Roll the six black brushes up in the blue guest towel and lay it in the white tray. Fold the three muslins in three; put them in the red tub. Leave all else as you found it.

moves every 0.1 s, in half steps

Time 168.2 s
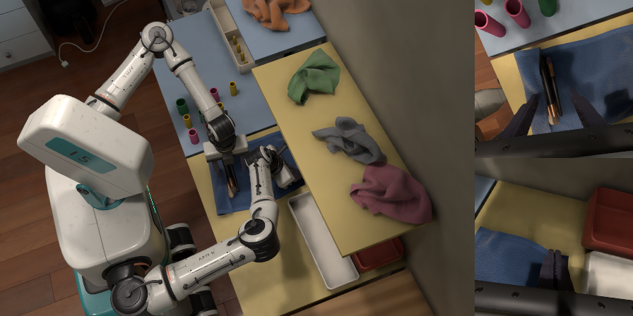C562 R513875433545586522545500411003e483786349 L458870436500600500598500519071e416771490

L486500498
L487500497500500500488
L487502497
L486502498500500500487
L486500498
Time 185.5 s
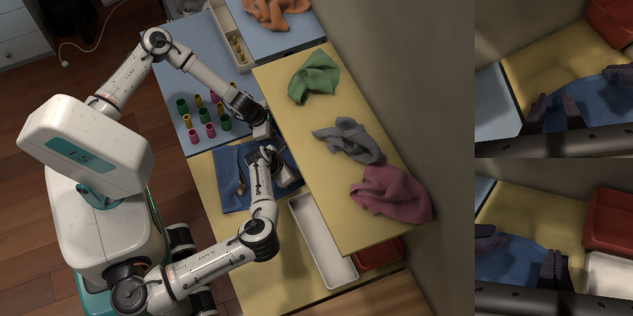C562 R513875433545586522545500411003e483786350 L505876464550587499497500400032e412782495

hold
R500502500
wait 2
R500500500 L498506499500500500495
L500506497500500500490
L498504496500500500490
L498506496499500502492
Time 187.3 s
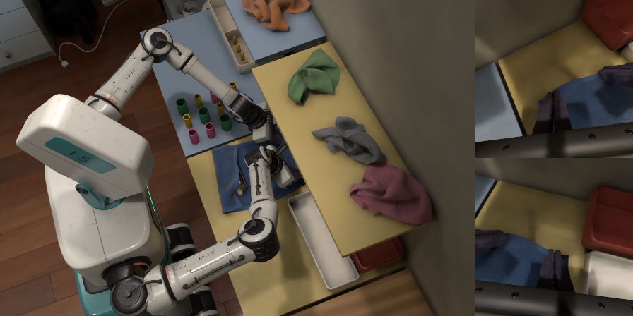C562 R513875433545586522545500411003e483786349 L505876462550586498497500400004e413782495

hold
L497506495
hold
L498506496
hold
hold
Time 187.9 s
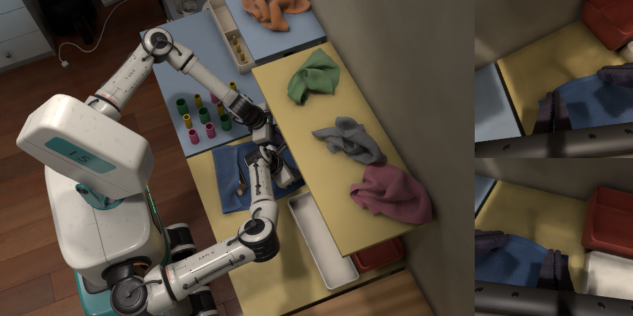C562 R513875433545586522545500411003e483786349 L505876462550586499497500400004e413782495

hold
R486480498503500503500 L485482496496500502500
R471460494507500504500 L471460494493500502500
R462450492506500505500 L464448493492500501500
R458454491505500507500 L462450492492500504500
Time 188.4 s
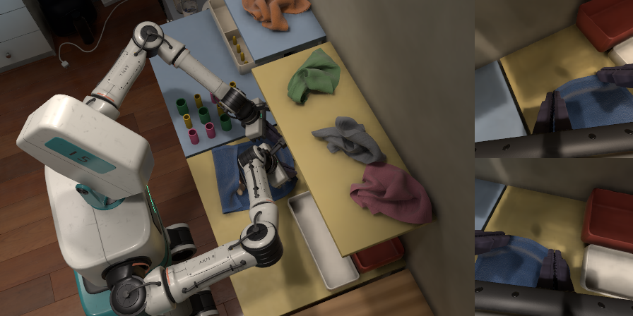C562 R506867432542587526545505411003e485782345 L498868460550587494497495400004e407779498

R457454492505500507500e504466480 L460454492493502505500
R457456489504500508500e501464483 L458456491492502506500
R454458490504500508500 L455460491492500506500e460478513
R452460491504500508500 L455464491492500506500e461480512
R450460491502498510500 L452466491494500508500
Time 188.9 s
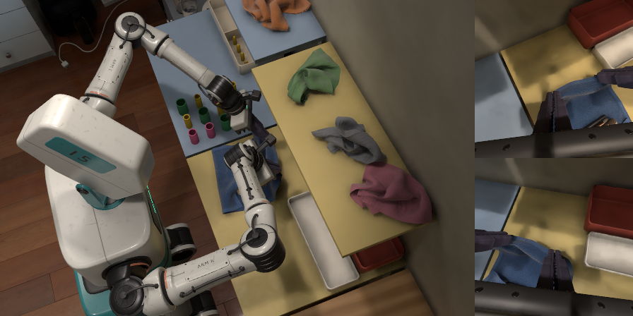C562 R495856429537588530544511411003e486773340 L488857458546588489497489401004e396773502

R448464490502498510500 L450468491494502508500
R445470490502498513500 L447470489491502511500
R441474489503498518500 L444474489490504515500
R439474488502498520500 L442478488490504518500
R438476489502496520500e501490483 L442478488490504518500
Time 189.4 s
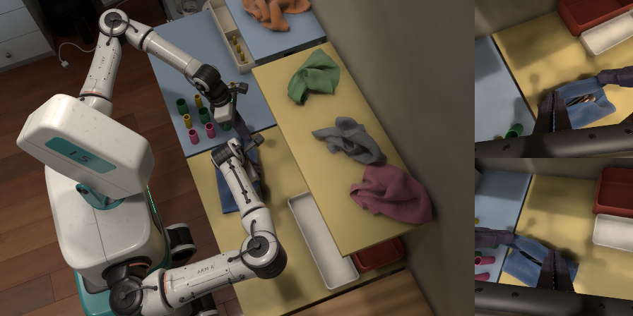C562 R478847426523592532544520412003e486769335 L471849455534592480497480402004e385772504

R437480488502496520500e501492483 L439480488490504518500
R438484489502496520500e503498484 L442484490490502515500
R450494491500496516500 L454492490491502513500
R463500495500498513500 L467500493495504512500
R468504494501498511500 L471504494495504512500
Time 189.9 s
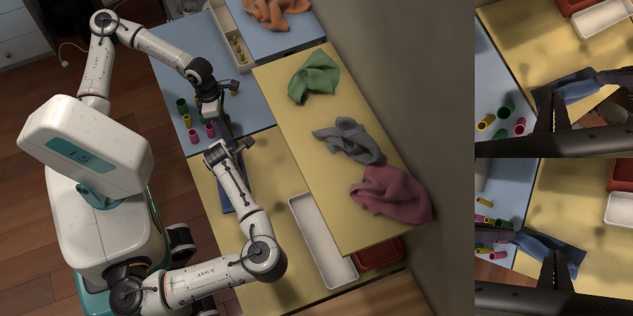C562 R464844423508594533543527414003e487769332 L459846452522594473497473404004e378773505

R471504494501496511500 L471504494497504510500e494498500
R470504495499496510500 L473504495497502510500e494496500
R470504495499498510500 L473504495497502510500e494498500
R470504495499498510500 L471504494497504510500
R471504494500496513500 L471502494497504510500
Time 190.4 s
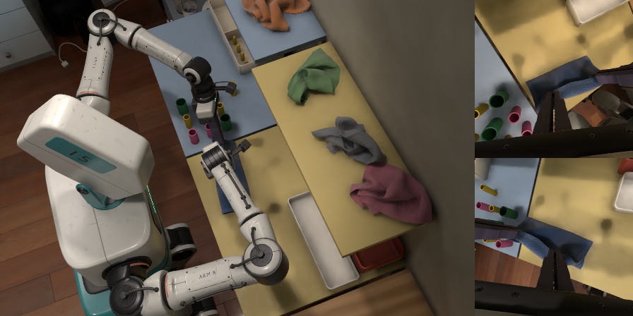C562 R456845422498594533543531415003e487771332 L451847451512594469497469405004e377773506

R471504494500496513500 L471502494495502512500
R470504495499498510500 L471504494497502510500
R468504494499498510500 L471502494495504509500
R470502495499496510500 L473502495495504509500
R484502497 L484502497
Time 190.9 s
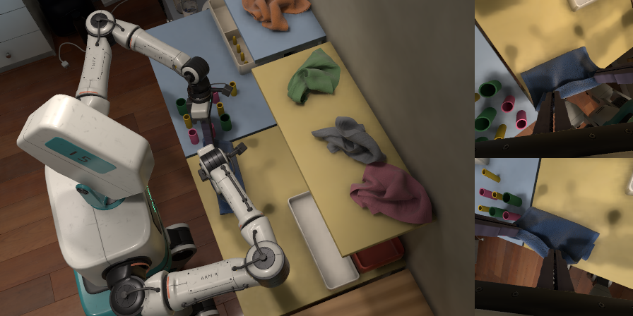C562 R449846420489594532542534416003e488775331 L444848449504594466497466406004e375774506

hold
R500500500
hold
R500500500
hold
